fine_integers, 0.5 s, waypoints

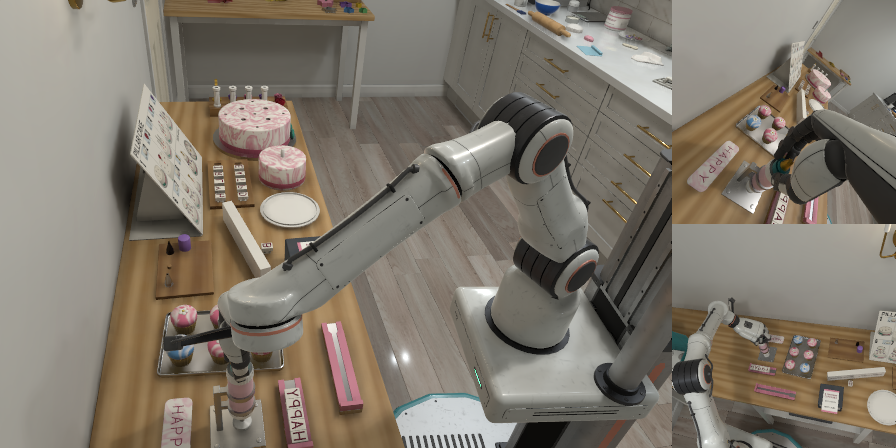R 637 132 997, 3 1 -100, 16 -99 0, 23, tips 20 46 176, 34 88 178, 9 92 177, -14 61 79, -31 59 72. Base. Camera 579 708 1734, -11 -79 -60, -99 8 8
63746,13220,99746,-31277,-2467,-426,2272,2020,4617,17636,3374,8832,17754,880,9206,17747,-1433,6072,7948,-3101,5898,7219,0,0,0

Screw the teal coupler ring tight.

63917,12884,99727,-29181,11680,-199,764,2503,7402,16638,3170,7671,17378,782,8030,17332,-1483,6058,7984,-3036,5893,7223,-6,-4,2
